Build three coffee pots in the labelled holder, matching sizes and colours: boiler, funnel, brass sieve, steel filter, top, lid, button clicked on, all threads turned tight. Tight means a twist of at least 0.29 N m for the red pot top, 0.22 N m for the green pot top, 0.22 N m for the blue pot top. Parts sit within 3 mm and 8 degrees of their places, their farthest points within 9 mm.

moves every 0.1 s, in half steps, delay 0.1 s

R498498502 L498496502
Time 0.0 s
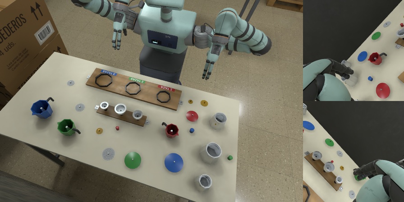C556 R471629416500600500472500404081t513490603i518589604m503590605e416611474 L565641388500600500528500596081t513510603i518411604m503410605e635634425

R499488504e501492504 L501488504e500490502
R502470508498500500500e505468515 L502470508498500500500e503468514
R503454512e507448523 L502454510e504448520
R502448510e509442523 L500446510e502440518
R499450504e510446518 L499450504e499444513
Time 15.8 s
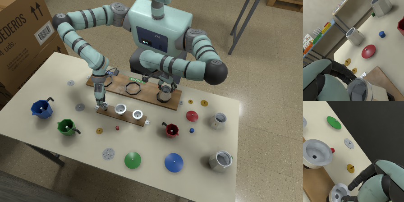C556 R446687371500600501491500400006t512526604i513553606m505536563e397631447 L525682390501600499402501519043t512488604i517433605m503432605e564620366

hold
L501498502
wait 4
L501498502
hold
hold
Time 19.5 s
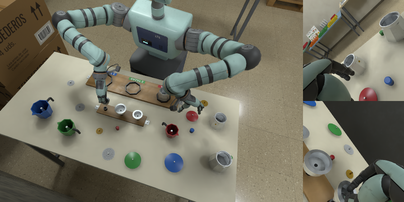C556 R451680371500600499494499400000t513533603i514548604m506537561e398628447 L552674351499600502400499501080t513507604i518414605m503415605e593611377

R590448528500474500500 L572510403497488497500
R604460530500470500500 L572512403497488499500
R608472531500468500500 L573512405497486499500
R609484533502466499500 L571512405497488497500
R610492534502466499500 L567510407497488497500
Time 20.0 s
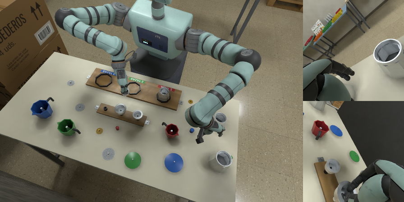C556 R477670378500600499521499402000t513532603i514547603m506537561e406620440 L572678324500600502401500488080t513507604i518414605m503415605e595615377

R609498533500468500500 L559508419497490499500
R609502533499468498500e561512453 L548508434497492499500
R610506534499466498500e561518455 L532506456497494497500
R607510533499468498500e565518458 L518502475
R592514529501472497500 L506500489
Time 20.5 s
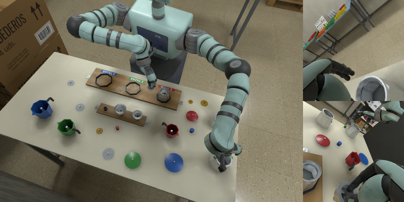C556 R508671387499600500550500414000t513532603i514547603m506537561e422620428 L585681305500600501402501479080t513507604i518414605m503415605e587621370

R575514525502478499500
R551514518499484498500
R531512511499490498500 L498496505498500501500
R513504505
hold
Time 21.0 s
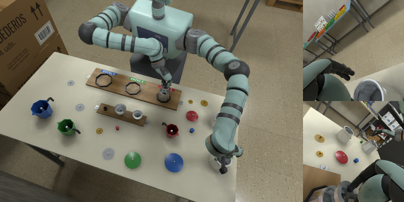C556 R524675391500600500564500423000t513532603i514547603m506537561e435624421 L586681304500600500402500480080t513507604i518414605m503415605e586622370

hold
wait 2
R497498503
L499494503
hold
hold
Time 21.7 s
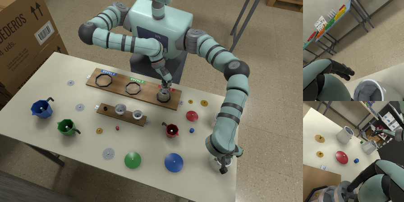C556 R524675391500600500564500423000t513532603i514547603m506537561e435624421 L586681304500600500402500480080t513507604i518414605m503415605e586622370

L500496504
hold
R500500504501500502500
R502504504507500506500
R501514502509500507500
R500524500509500507500
R500530500509500507500
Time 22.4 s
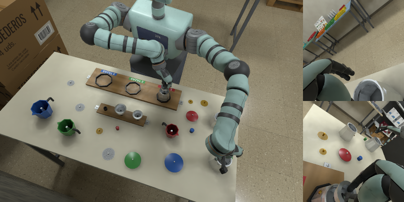C556 R524678391496600505563507423000t513532603i514547603m506537561e437624421 L586681304500600500402500480080t513507604i518414605m503415605e586622370

R501530502507500506500
R499522503
R499512503
R501506502497500499500
R501500502496500495500
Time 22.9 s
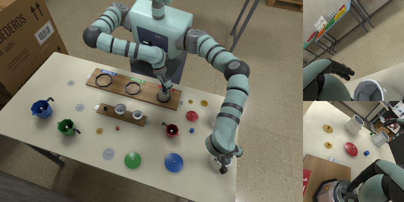C556 R524685391493599509563512423000t513532603i514547603m506537561e440627419 L586681304500600500402500480080t513507604i518414605m503415605e586622370

R499500503490500491500
R496502506484500487500
R495502509484500487500
R496502506
hold
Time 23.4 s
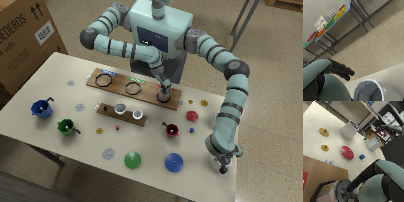C556 R524686391502600499563498423000t513532603i514547603m506537561e435630420 L585681304500600500402500480080t513507604i518414605m503415605e586622370

R500498504
R500498504
hold
hold
R499502503 L497504503
R499508503 L497514503
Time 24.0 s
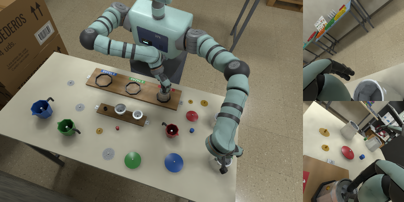C556 R524687392502600499563498423000t513532603i514547603m506537561e435631420 L586681304500600500402500480080t513507604i518414605m503415605e586622370

R499508503 L497520503
R499504503t500499501i500502501 L497520503t500496500i500503500m501502500
R499502503t501510496i501491497m500500499 L499514503t500491500i500508500m501508500
R499498503t503523489i504479490m500500497 L499508503t500487500i500512500m500511500
R500492504t505531481i507471481 Lt500488500i500511500m500512500
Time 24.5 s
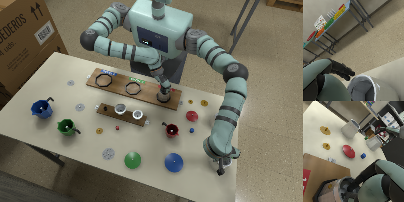C556 R524689391502600499563498423000t513533603i514547603m506537561e435632420 L585687304500600500402500480073t513503605i518418606m504417605e586625369

R500484504t504528483m500500497 Lt500503500i500506500m500512500
R499478503t500496503i499503503m500500504 Lt500491501m500501500
R499474503t502491504i499506503 L500492504t501473498i499513500m500504499
R499474503t503491503 L496478506t502455491i499521498m500507498
R498476501t501494501i499504500 L490462508499504498500t503455490i499525497m500512498
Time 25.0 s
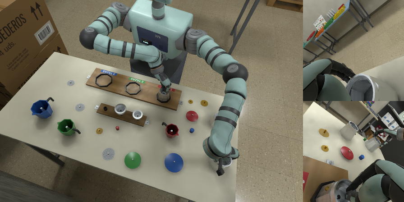C556 R524685392502600499563498423000t511535603i514546605m506536561e435629420 L585687304500600500402500480061t513499605i518425605m503425606e586625369

R486466497500502500500t500494500i499505500e485494506 L476452521499512498500i499528496m501515497
R472456494500506500500e477484512 L459452537500520500500i499530496m501516498
R446460486500510500500e458484520 L435454553500530500500
R423468476500516500500 L419458564502540499500t504458489i499529496
R400478473500522500500 L405462574503546501500
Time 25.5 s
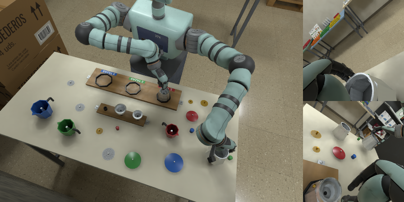C556 R517676389501600499560498420006t512526604i513552605m506537563e429625423 L576677311501600499400501495059t512496605i518424605m503424605e590616373

R383484473500524500500 L399466579503550501500
R378488477500526500500 L398472582503550501500e496482506
R380492483501528502500 L398476582503550501500
R382498488501528502500 L398480582501550502500
R383502495501528502500 L398486582501550502500
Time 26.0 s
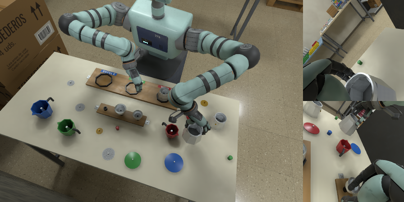C556 R486672382502600499540498408006t513526604i513552605m506537563e409623436 L549669332501600500409501540059t513495605i518424605m503424605e591609377

R384502503501528502500 L398488582503550501500
R387504510501526502500 L397490580503552501500
R390504518501526502500 L397494580503552501500
R391506524501528502500 L398496582503550501500
R394506531500528500500 L398498582503550501500
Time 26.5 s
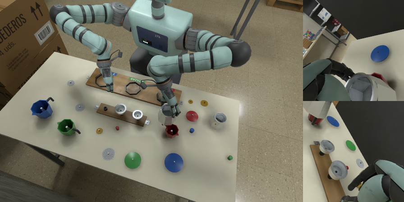C556 R454674383501600499515499401006t513526604i513552605m506537563e394624455 L521667353501600500438501578059t513495605i518424605m503424605e579604375

R396508537500526500500 L398502582503552501500
R398508542501526502500 L397504580501552502500
R402508550501528502500 L398506582501552502500
R403508558501528502500 L398510582503552501500e409514501
R405508563503526501500 L399512581503550501500e408522504
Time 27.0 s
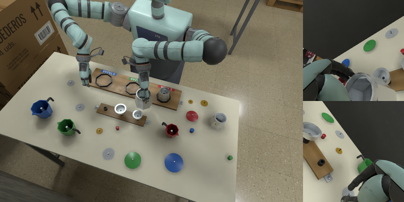C556 R425677393501600499489499401006t513526604i513552605m506537563e385625478 L493668375501600499482501598059t513495605i518424605m503424605e556602374

R408508571503526501500 L399514581503550501500
R409506577501528502500 L399516579501552502500
R412506585501528502500 L399518581501552502500
R417504587501526502500 L399516581503552503500
R430504581501522502500 L401516580503552503500
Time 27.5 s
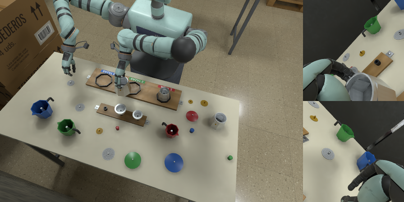C556 R399680413501600499464500407006t513526604i513552605m506537563e386623506 L466673396502600499529500596059t513495605i518424605m503424605e531606379

R442504570503518501500 L404516577501550502500e427540528
R462504548502514499500 L413514567501544502500e437540526
R477500529500508500500 L430514555503536503500
R493498514501504502500 L453510539503526503500
L473506524502516504500
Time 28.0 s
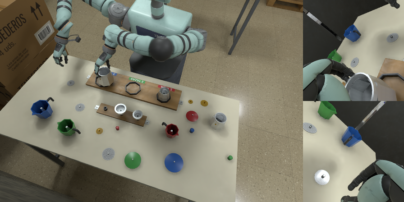C556 R384682430500600500450500414006t513526604i513552605m506537563e393621523 L440678416501600500568499574059t513495605i518424605m503424605e512615388

R504496500 L488502512501508502500
hold
hold
L503496501501500502500
hold
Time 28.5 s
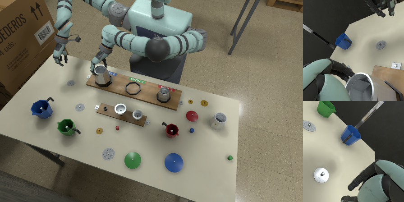C556 R384682430500600500449500414006t513526604i513552605m506537563e393621523 L437679418501600500572499570059t513495605i518424605m503424605e510616389

R503496501
hold
R504496500 L504498500
R506494500 L506498500
hold
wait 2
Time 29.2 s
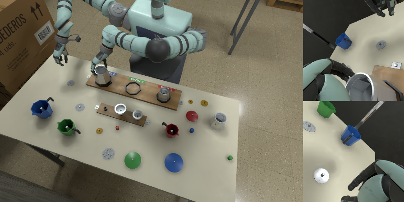C556 R385682430500600500449500414006t513526604i513552605m506537563e393621523 L437679418500600500572500570059t513495605i518424605m503424605e511616388

L504498500t501476497i499517499m501509499
L506502500t500498500i500502500m500501500
L504504500t500501500i500499500m500499500
L505506502t500501500i500498500m500498500
L503512503501502502500i500498500m500498500
L503516501t500488500i499508500m500504500
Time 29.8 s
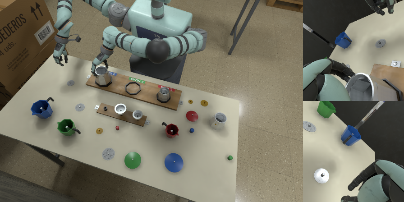C556 R385682430500600500449500414006t513526604i513552605m506537563e393621523 L438681418500600500572500570064t513499605i518422605m503422605e511617388

L503514501500500500500t501480499i499514500m500507499
L503508501t501482499i499512500
Lt501489501i500507501m500503500
L502502499500502500500t500500501i500499501m500497501
L502492499t500507500i500494500m500494500
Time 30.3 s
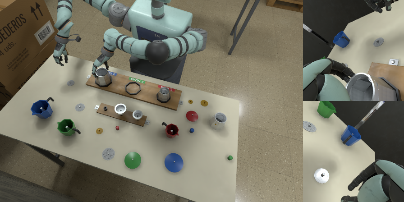C556 R385682430500600500449500414006t513526604i513552605m506537563e393621523 L438683418500600500572500569061t512496604i518423605m503423605e510619387

L503478501t500508500i500494500m500493500
R503496501 L503466501t501508499i500495499m500495500
L504460500499498498500t501503500i500498500m500498500
L503462503
L503470503500498500500t500499500
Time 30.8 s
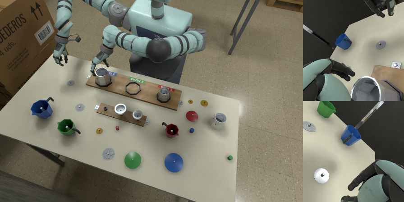C556 R385682430500600500449500414006t513526604i513552605m506537563e393621523 L438677418500600500572499569077t513506605i518416605m503417605e512614388

L503482501
hold
hold
hold
B500501504
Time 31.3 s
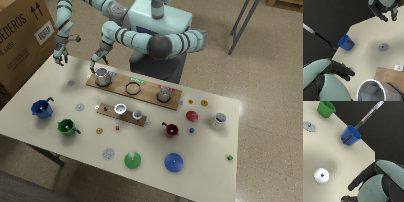C556 R385682430500600500449500414006t513526604i513552605m506537563e393621523 L438674418500600500572499570075t513504605i518417606m503417605e512613389

B499505516
B499510533
B498515548
B497518558
B496520564
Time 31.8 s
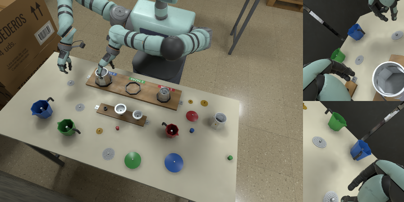C556 R400682410500600500462500408006t513526604i513552605m506537563e395621503 L454674405500600501561499579075t513505605i518417606m503417605e532613386

B496520565
B497519560
B498515550
B498511537
B499506521
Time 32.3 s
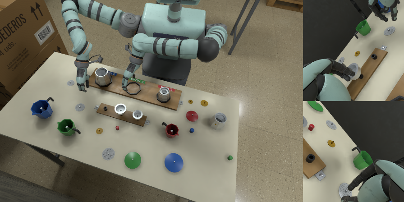C556 R426682386500600500481500402006t513526604i513552605m506537563e402621478 L480674392500600501545499589075t513505605i518417606m503417605e557613388

hold
hold
hold
hold
hold
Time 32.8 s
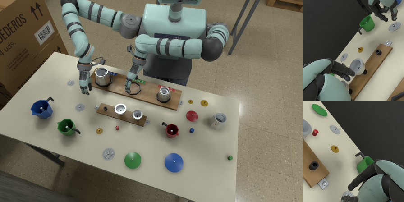C556 R428682383500600500483500402006t513526604i513552605m506537563e404621473 L482674391500600500543499590075t513505605i518417606m503417605e562613389

R516494497500498500500 L516496497500496500500t500498500i500502500m501502500
R528492495500494500500 L528498493500488500500t500492501i500505501m501503500
R548490488500488500500 L548498486500478500500t500499500i500501500m500501500
R569490481500482500500 L571500481500468500500
R593488476500476500500 L593502472500458500500
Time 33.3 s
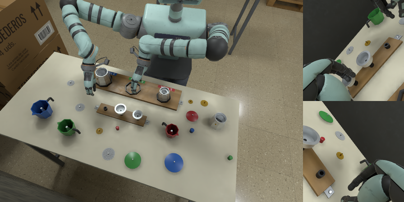C556 R436681381500600500489500401006t513526604i513552605m506537563e403621470 L490674388500600501531499595069t513501605i518419606m504419605e566611388

R611486476500472500500 L609504466500452500500
R615486478500470500500 L617504463500448498500e568490489
R615486480500470500500 L617504465500448498500e570494491
R616486485498470500500e522506407 L617506465500448498500e568498495
R614486490498470500500e530502409 L619506463500446498500e574500497
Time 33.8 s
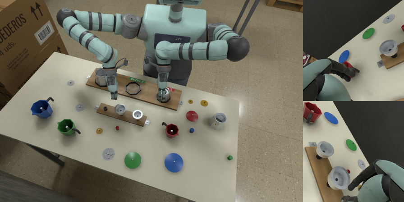C556 R466678374499600501516501401006t513526604i513552605m506537563e405625447 L520676378499600501486499599072t513503605i518418606m503418605e584608385

R614488494500470498500e539504410 L619506465500446498500e570502501
R616490497500470498500 L617508465500446498500e574506503
R616492501500470500500 L617508463500446498500
R614494506500470500500 L617508463500448498500
R614496510500470498500 L619508463500448498500
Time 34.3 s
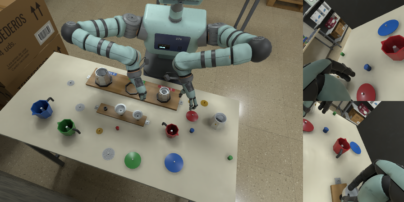C556 R497676373499600500543501410006t513526604i513552605m506537563e416625423 L551679368499600500440499580072t513503605i518418606m503418605e605608386

R613500514500470498500 L619508463500446498500
R613506516500470498500 L617506465500446498500
R611512520500472498500 L611506466498450498500
R611522526498472498500 L599506470498456498500
R611530528498470498500 L581506475500462498500
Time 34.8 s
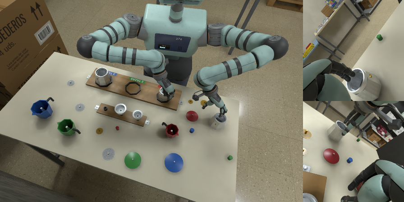C556 R529678377499600500567501426006t513526604i513552605m506537563e437627403 L582682358499600500409499542072t513503605i518418606m503418605e625611392

R609538532500470498500 L555506484500474498500
R605544534500470498500 L532502491498484498500
R591544534500474498500 L514498497
R575542531500480498500
R551536522500486498500 L498496502500500500500
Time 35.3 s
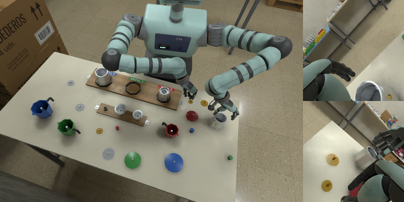C556 R557690385499600500584501446006t513526604i513552605m506537563e462634392 L594683354500600500403500526072t513503605i518418606m503418605e631613395

R529528513500492498500
R510514506
hold
R498498502
hold
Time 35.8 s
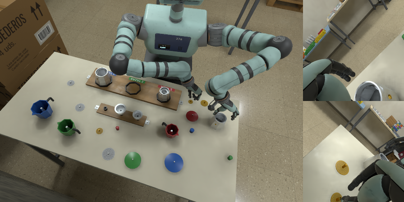C556 R563695387500600500587500450006t513526604i513552605m506537563e470639390 L594683354500600500403500526072t513503605i518418606m503418605e631613395

hold
R498496502
R496496502 L496496502
R494496502 L494496504
hold
L498496502
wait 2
R498506502
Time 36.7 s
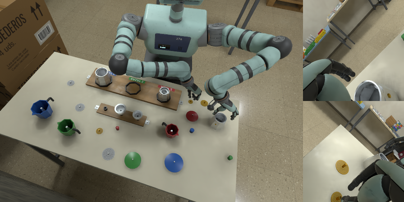C556 R563695387500600500587500450006t513526604i513552605m506537563e470639391 L593683354500600500403500526072t513503605i518418606m503418605e630612395

R498516502
R498522502
R498524500
R498516500
R498506502498500498500t500502500i500498500
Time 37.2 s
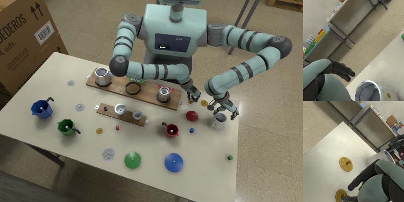C556 R563700387500600500587500450006t513526604i513552605m506537563e470642390 L593683354500600500403500526072t513503605i518418606m503418605e630612395

R498502502t500505500i500495500
hold
R498498502t500504500i501495500
Rt500504500i501495500
Rt500504500i501495500
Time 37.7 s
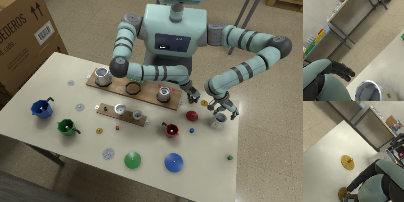C556 R563702387500600500587499450000t513530604i513548606m506537563e470644390 L593683354500600500403500526072t513503605i518418606m503418605e630612395

Rt500500499i500498499
R498496502m500500499
R498492502i500499499
R496480504500502500500m500500498
R494466504500506500500
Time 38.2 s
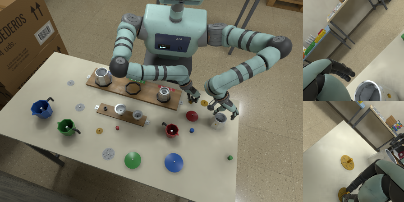C556 R563701387500600500587499450000t512530604i514546605m506537562e470643390 L593683354500600500403500526072t513503605i518418606m503418605e630612395

R484456505500518500500t501501500
R472452505500534500500
R456450508500554500500e488460504
R446446508500570502500e494452506
R438448508500580502500t500501500
